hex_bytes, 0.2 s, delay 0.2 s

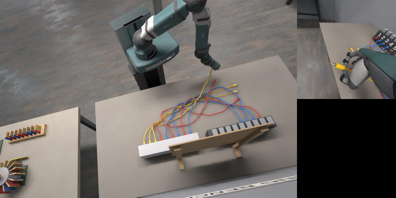R 274 1071 739, 5 90 42, 76 24 -60, 0, tips 18 34 107, 24 50 108, 6 45 63. Base. Camera 2004, -17 89 43, 98 18 0

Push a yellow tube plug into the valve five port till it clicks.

7F9802802800800800FFF8008008008008008008008008007E880173F
